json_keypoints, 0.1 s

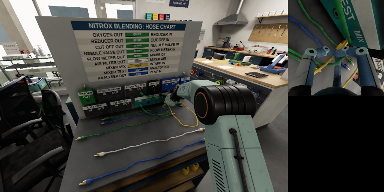R 672 -197 62, 61 -6 -79, 31 -90 31, 1, tips 0 -8 134, 7 2 128, -4 9 134. Base. Head -17 32. Camera 68 184 562, 81 -25 -52, -30 -95 0
{"arm": {"points": [598.2, -189.7, 156.2, 668.5, -188.0, 58.4, 674.8, -206.6, 64.8], "thumb": [0.0, -7.7, 133.8], "index": [7.2, 1.8, 127.7], "middle": [-4.0, 9.0, 134.4]}, "base": [0.0, 0.0, 0.000], "head": [-0.303, 0.553]}

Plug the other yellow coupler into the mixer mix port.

{"arm": {"points": [601.3, -192.1, 152.0, 671.5, -183.8, 53.6, 681.8, -213.7, 64.0], "thumb": [0.0, 13.2, 115.9], "index": [-10.0, -6.1, 113.9], "middle": [16.2, -9.5, 107.8]}, "base": [0.3, 0.0, 0.000]}
